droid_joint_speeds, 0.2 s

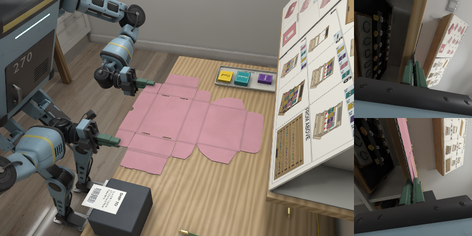R joints 78 38 -113 121 -49 -99 18, 461 -156 -1, 100 -2 0, 0 1 100, 4. L joints 84 38 -118 121 -47 -99 23, 469 159 1, 100 -1 1, -1 1 100, 5. Torso joints 414. Base. Camera 838 -690 682, -22 69 -69, 96 27 -3

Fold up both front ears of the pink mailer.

[0.01, -0.01, 0.01, 0.00, 0.01, 0.01, 0.00, 1.00, 0.00, -0.01, 0.00, -0.01, -0.01, -0.01, 0.00, 1.00, -0.001, 0.000, 0.000, 0.00]
